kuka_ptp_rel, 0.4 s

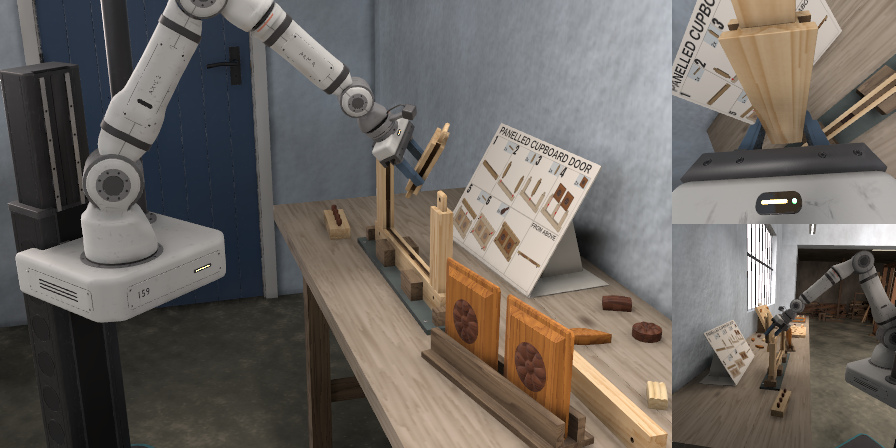R joints -51 24 109 10 7 33, 455 503 225, 39 52 -76, 25 -85 -45, 50. Torso joints 499. Base. Camera 1434 -1016 739, -59 74 -33, 79 62 -2

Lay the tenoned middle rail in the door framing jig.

PTP_REL {A1 1.40, A2 -2.42, A3 7.65, A4 -7.28, A5 -13.52, A6 -7.66}
GRIP(39.7)
